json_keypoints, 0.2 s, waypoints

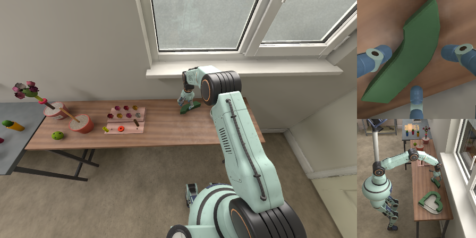R 619 130 54, 0 0 -100, 85 52 0, 66, tips 0 -41 146, 36 21 147, -35 20 147. Base. Camera 42 208 763, 53 -1 -85, -3 -100 0
{"arm": {"points": [619.0, 129.6, 173.6, 582.3, 107.3, 53.5, 655.8, 152.2, 53.6], "thumb": [0.0, -41.2, 146.3], "index": [35.7, 20.7, 146.8], "middle": [-35.3, 20.5, 146.7]}, "base": [0.0, 0.0, 0.000]}

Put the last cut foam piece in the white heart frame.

{"arm": {"points": [620.2, 130.2, 160.6, 581.3, 107.2, 40.9, 656.8, 153.3, 40.2], "thumb": [0.0, -41.9, 146.3], "index": [37.1, 21.2, 146.9], "middle": [-36.3, 21.5, 146.6]}, "base": [-0.1, 0.2, 0.000]}
